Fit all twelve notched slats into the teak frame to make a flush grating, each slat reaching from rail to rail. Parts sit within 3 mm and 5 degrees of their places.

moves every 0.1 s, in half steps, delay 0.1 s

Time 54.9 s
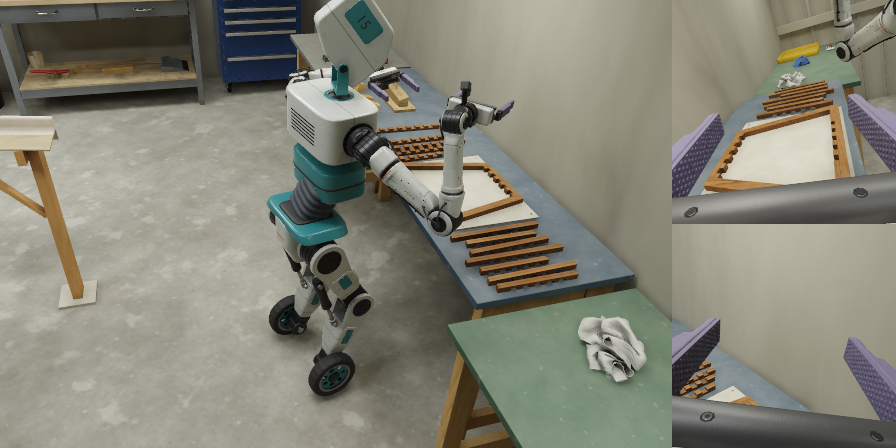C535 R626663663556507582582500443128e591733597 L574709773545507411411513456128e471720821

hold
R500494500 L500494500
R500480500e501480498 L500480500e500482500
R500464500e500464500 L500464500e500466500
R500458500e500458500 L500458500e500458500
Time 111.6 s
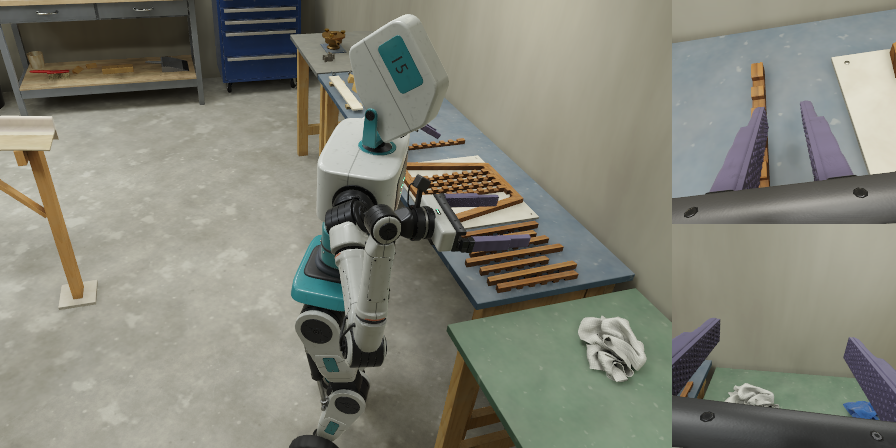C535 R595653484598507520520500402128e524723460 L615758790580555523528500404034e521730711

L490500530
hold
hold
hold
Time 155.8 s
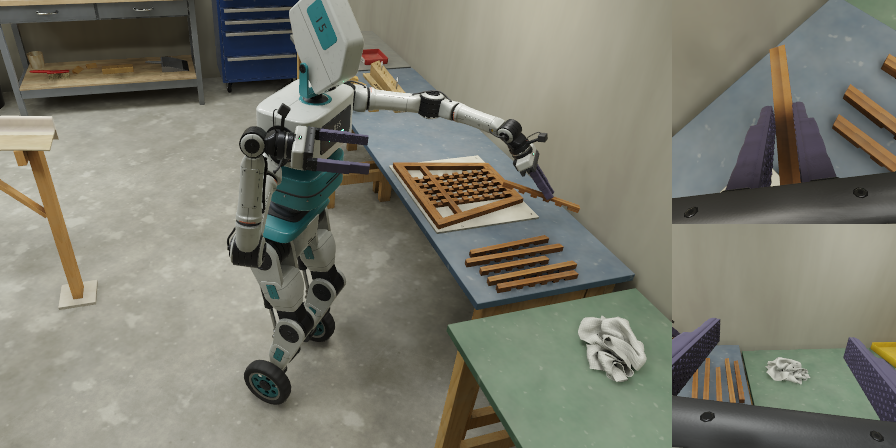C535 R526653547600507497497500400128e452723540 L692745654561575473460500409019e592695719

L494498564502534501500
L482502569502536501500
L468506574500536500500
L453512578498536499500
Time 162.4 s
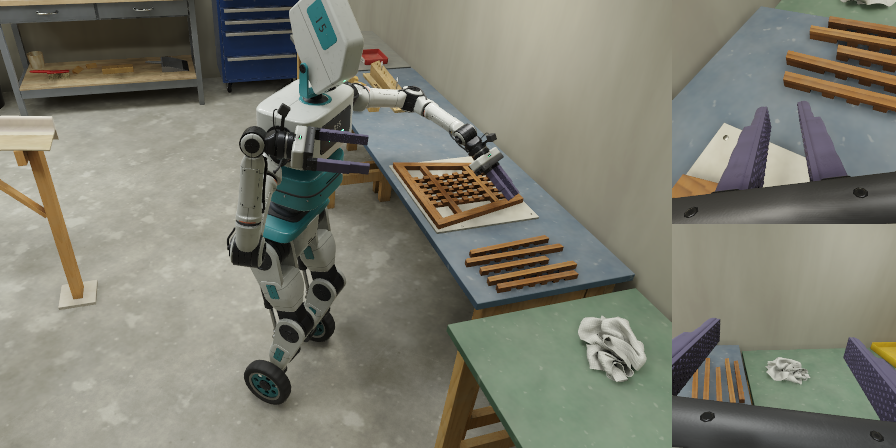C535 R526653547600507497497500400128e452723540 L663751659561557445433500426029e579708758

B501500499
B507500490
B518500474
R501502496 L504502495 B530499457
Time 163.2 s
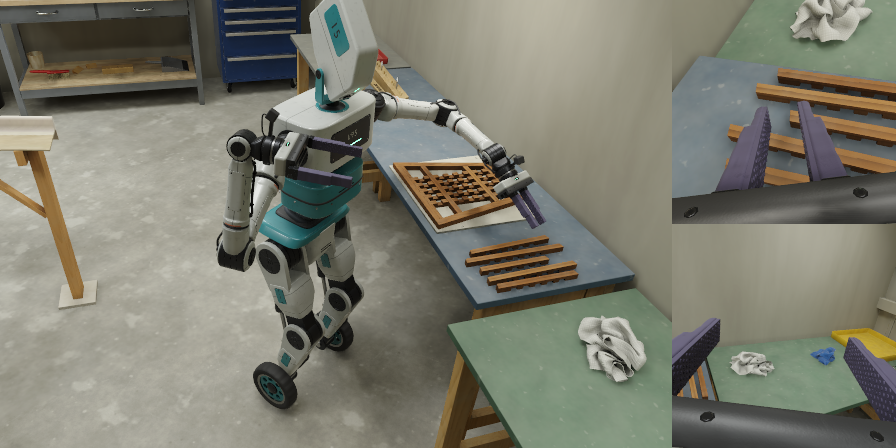C535 R518653529597507478478500402128e445723537 L674751612549557434420500440029e607708729

B528499459
B517499476
L499496504
R501498506 L500496507
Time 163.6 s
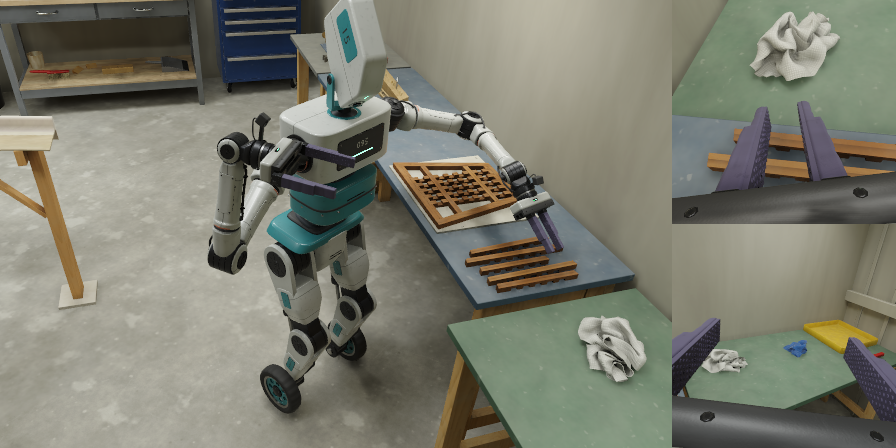C535 R512653519594507468468501405128e440723535 L676751585542557430414500449029e625708705

hold
hold
hold
hold
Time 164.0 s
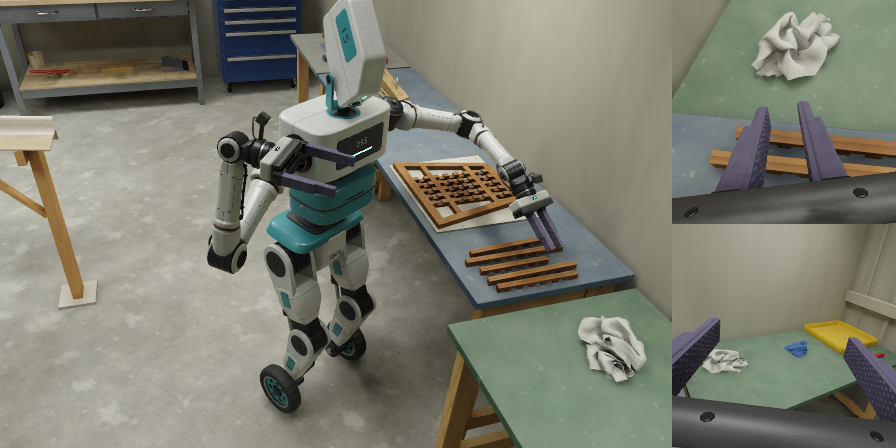C535 R512653520595507468468500405128e440723536 L676751587542557430414500448029e625708706

L500500500
hold
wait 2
L510492497506496505500
L520482493516492509500
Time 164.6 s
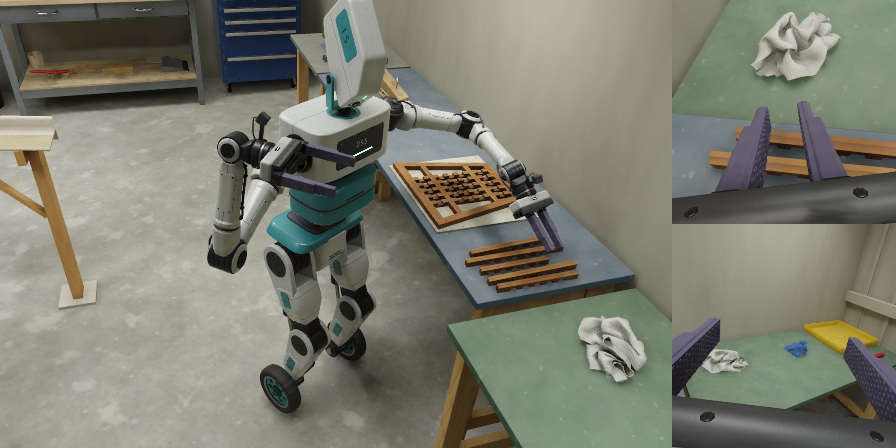C535 R512653520595507468468500405128e440723535 L676751587542557430414500449029e625708706

L539462489517486511500
L554442489516482509500
L557428488513478510500
L551424489511472509500
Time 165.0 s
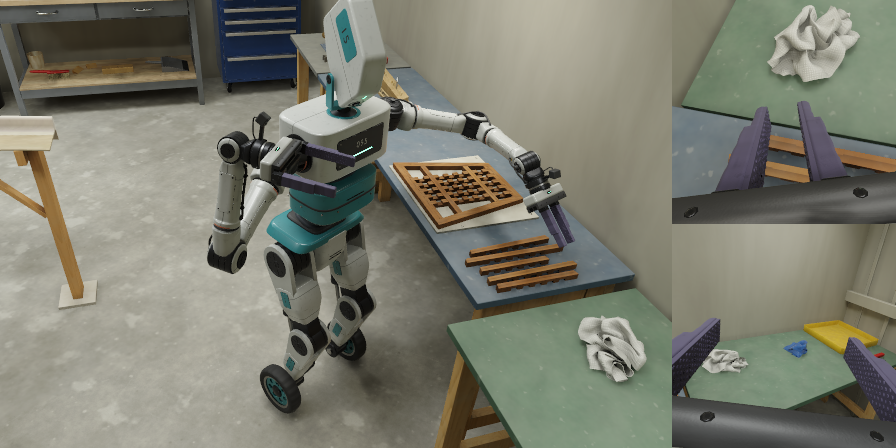C535 R512653520595507468468500405128e440723535 L684742585544568441420500440029e628703695

L536430492508468506500
L521442496505468504500
L504458498503466502500
L490470500502464501500
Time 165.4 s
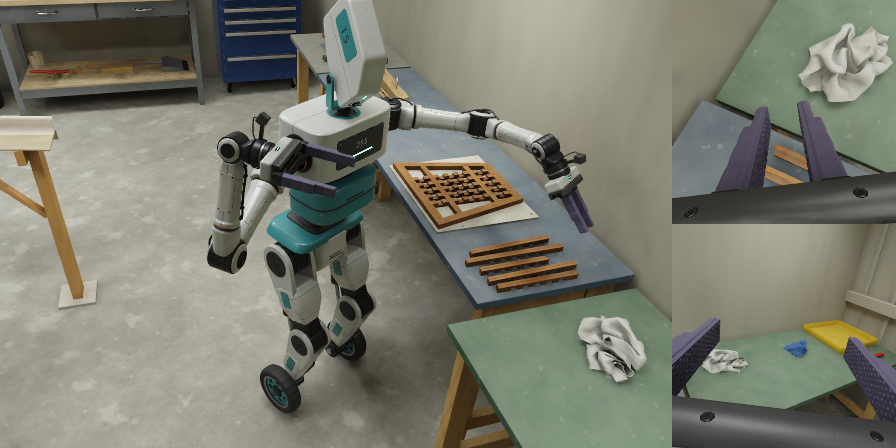C535 R512653520595507468468500405128e440723535 L692727583551574456435500424029e628694680

L478484503501466498500
L468496506500466497500
L462510506498466499500
L457520507500466497500
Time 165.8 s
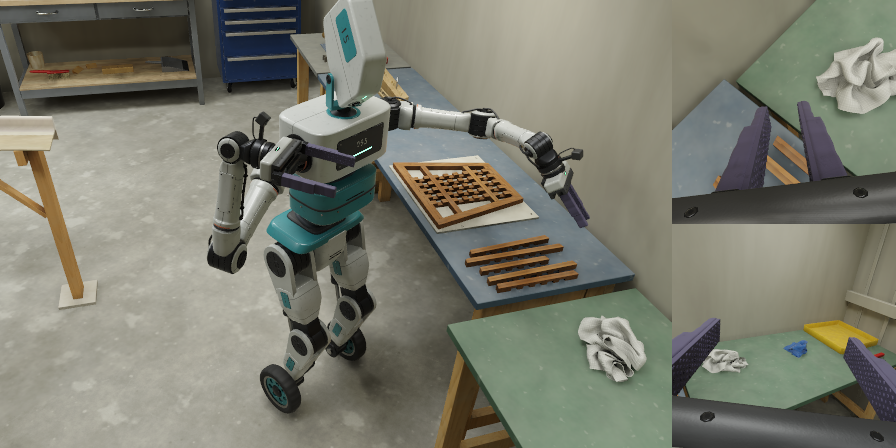C535 R512653520595507468468500405128e440723535 L688723584561574472458500409029e628691673

L454530508500466497500
L456536509498466496500
L457544510499466494500
L457552510501466496500
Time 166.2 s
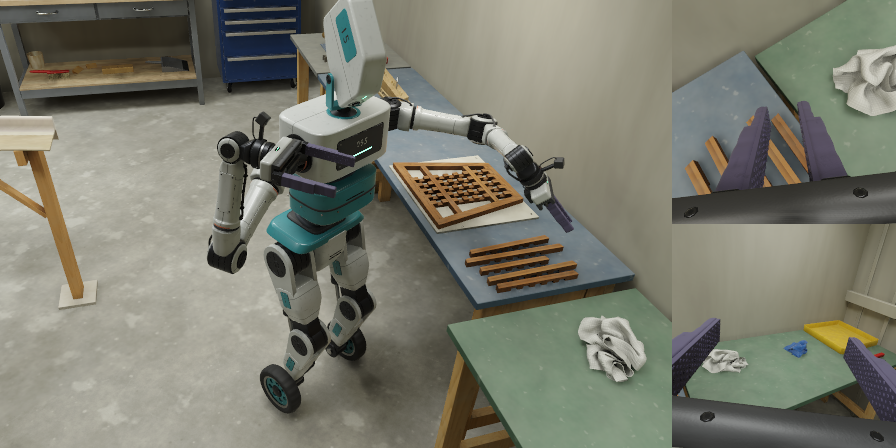C535 R512653520595507468468500405128e440723535 L678729585568572488483500402029e626694667

L461560508501466496500e484512458
L468564508501466496500e483502457
L473568509500466493500e479504451
L478572509500468493500e476506449
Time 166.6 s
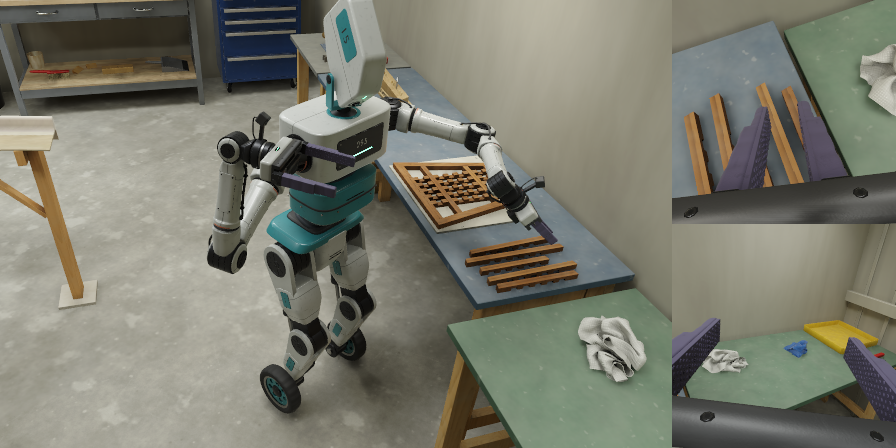C535 R512653520595507468468500405128e440723535 L669742587572569506509500400029e623697658

L486562505501474496500e475508453
L493546502501480498500
L496526502501490498500
hold
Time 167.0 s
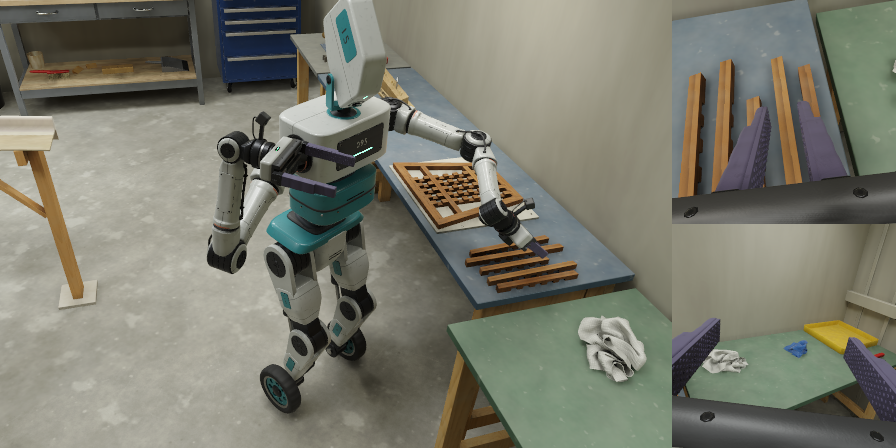C535 R512653520595507468468500405128e439723535 L666755588572566522529500404029e618699648

L500500500
L500500500499500502500
L502504501
L518522506
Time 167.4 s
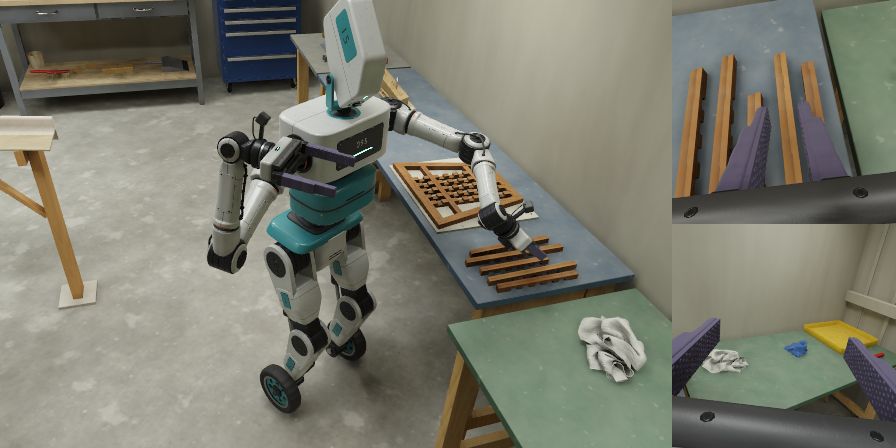C535 R512653520595507468468500405128e439723535 L666757589572565523530500405029e617700647

L531544512
L527554511
L516550505
L506542502
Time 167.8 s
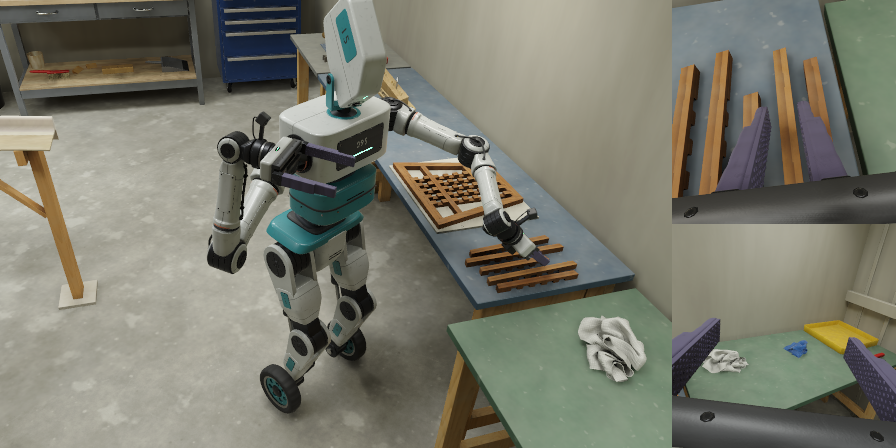C535 R512653520595507468468500405128e439723535 L671765591572566523531500405029e617704648

L502532501
L500522500499502502500
L500514500
hold
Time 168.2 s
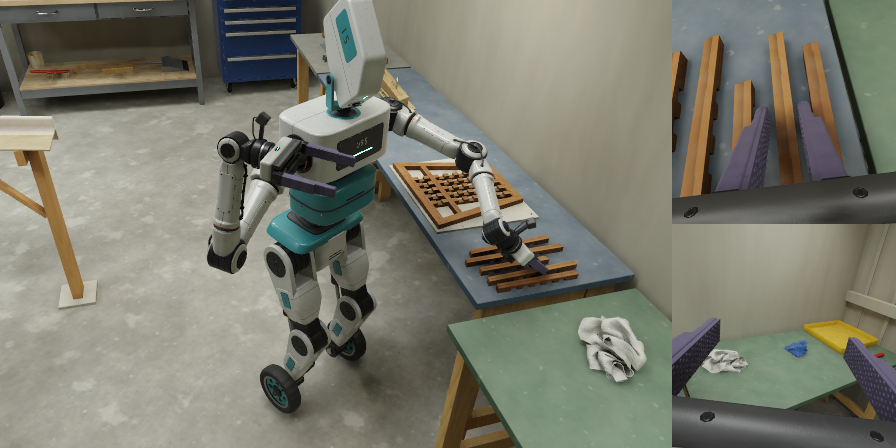C535 R512653520595507468468500405128e439723535 L672772591572566523530500405029e616708648

hold
L500500497500500500471
hold
L500500500
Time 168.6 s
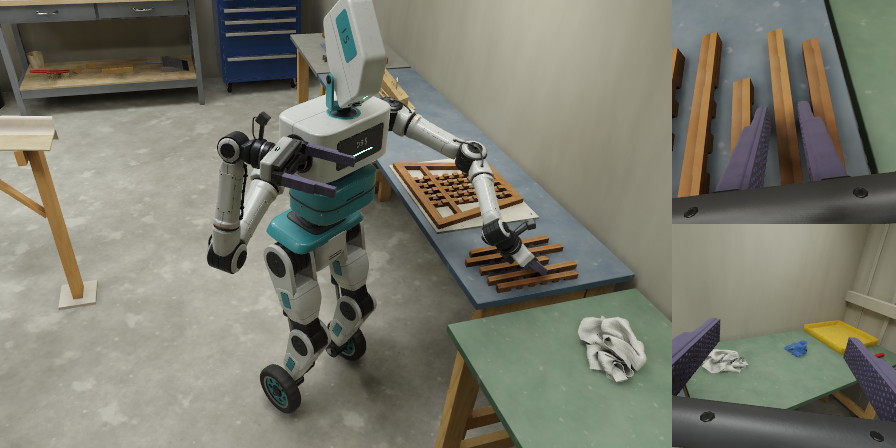C535 R512653520595507468468500405128e439723535 L672773591572566522530500405029e616708648

hold
hold
hold
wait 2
L500482500
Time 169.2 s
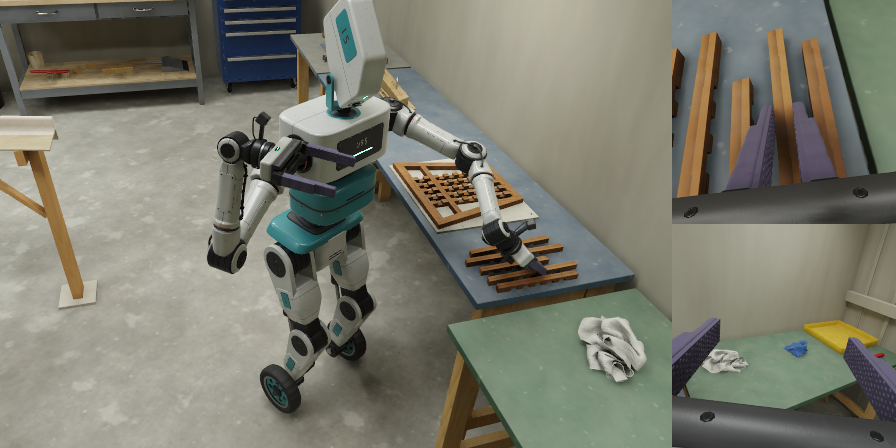C535 R512653520595507468468500405128e439723535 L672773591572566522530500405019e616708648

L500464500
L498454503500508500500
L494452505500516500500
L491452511500524500500
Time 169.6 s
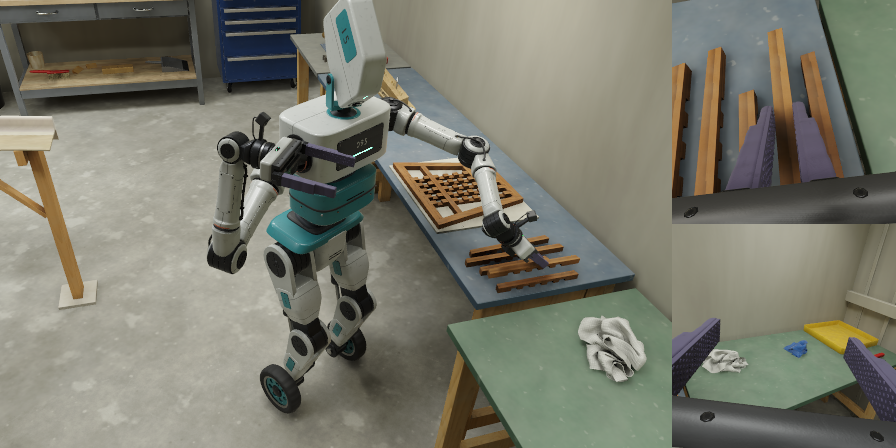C535 R512653520595507468468500405128e439723535 L671765591573566519525500403019e618705650

L488452516502530501500
L487454517502532501500
L485458516502534501500
L486460515500534500500
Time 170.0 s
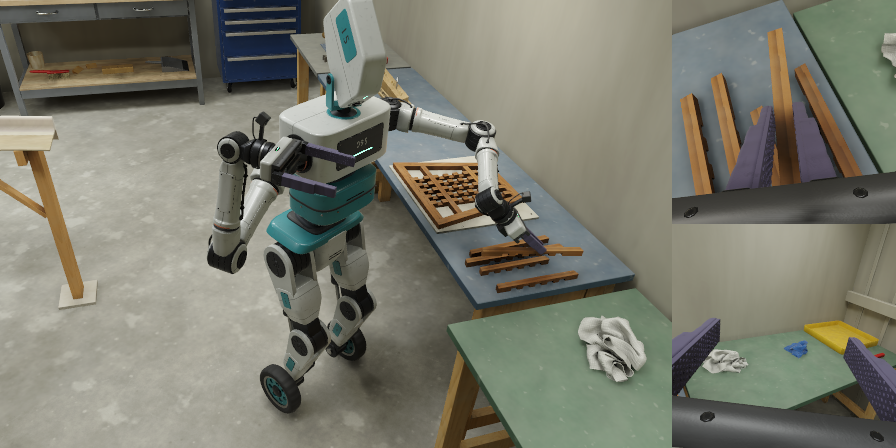C535 R512653520595507468468500405128e440723535 L668755594575566502502500400019e625698665

L487460513500532500500
L487464510500532500500
L487466507500534500500
L487470507500534500500e501476568
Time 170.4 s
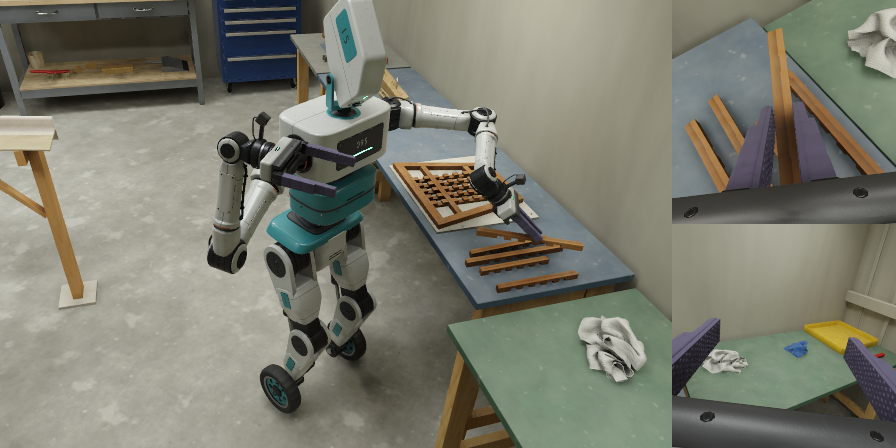C535 R512653520595507468468500405128e440723535 L665746597573566482476500403019e629693681

L490472507502532501500e500482563
L489476504502532501500e497488560
L490480503500534500500
L490482503500534500500
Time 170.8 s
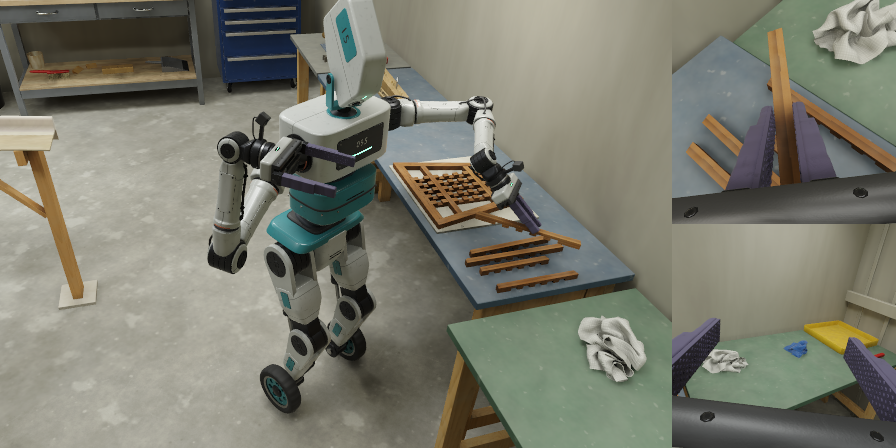C535 R512653520595507468468500405128e440723535 L662740598566566464452501413019e628689695

L490482503500534500500
L490486500499534502500
L491488498499534502500
L493492500500534500500
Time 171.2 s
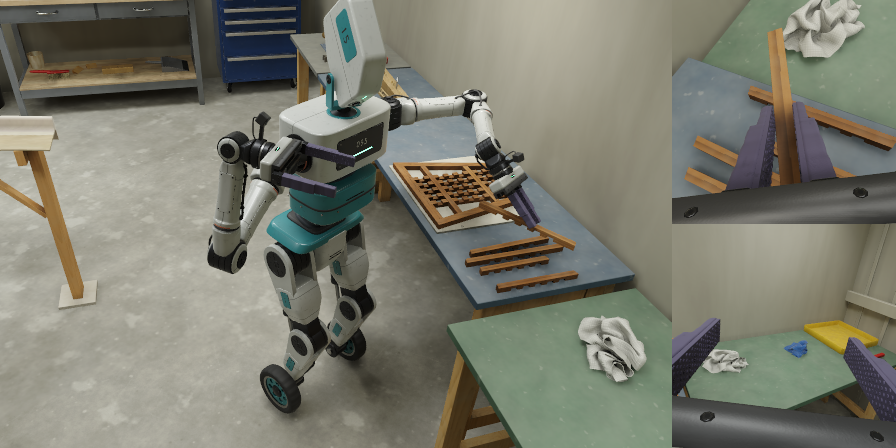C535 R512653520595507468468500405128e440723535 L660737599553566448430500428019e626689708

L492496501498532499500
L493498502498526499500
L493500502498520499500
hold
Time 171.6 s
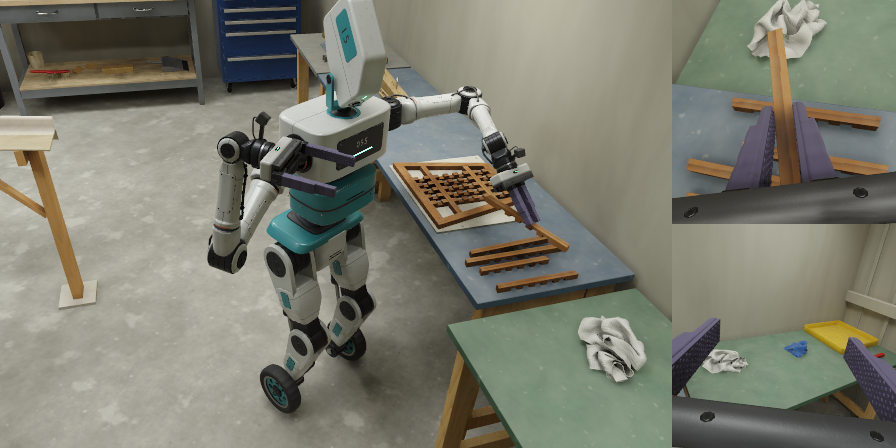C535 R512653520595507468468500405128e440723535 L659736599541565436416500446019e623689716

hold
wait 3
L499502502
hold
hold
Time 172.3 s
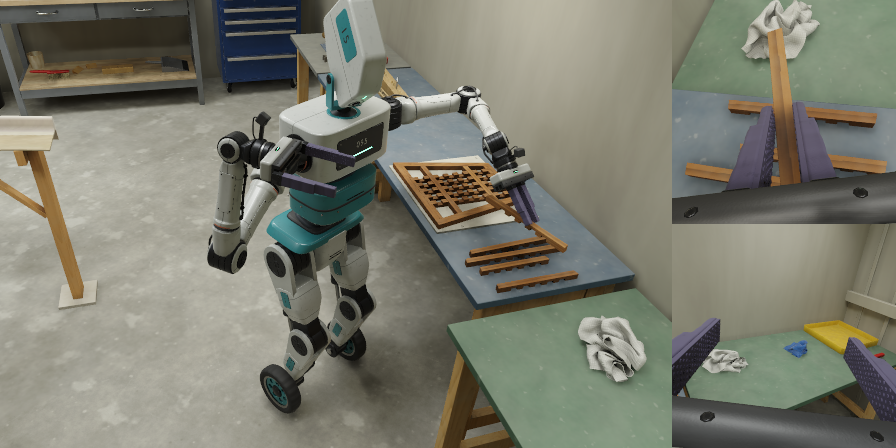C535 R512653520595507468468500405128e440723535 L658736599540565435415500448019e623690717

L500500500502502501500
hold
L500500500500500500500 B499500501
B494500510
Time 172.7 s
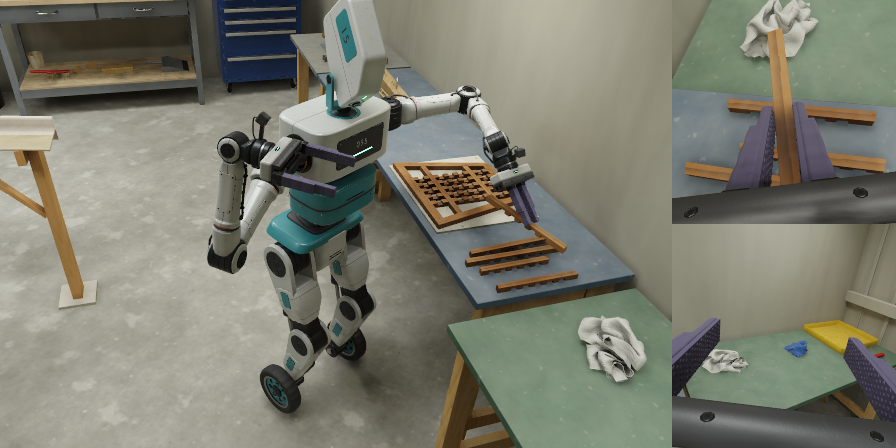C535 R512653520595507468468500405128e440723535 L658736599539566435414500449019e623689717

B486500527
R499498504 L499498504 B477499544
R501498506 L500496507 B471498555
B469498559
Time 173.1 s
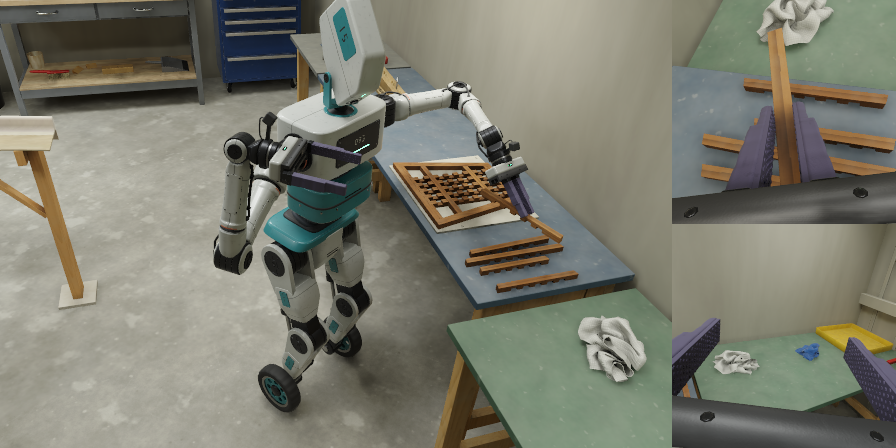C535 R518653525597507476476501403128e445723535 L658737615544566439419500442019e613690730

B471499555
B477499544
B486499527
L501502496
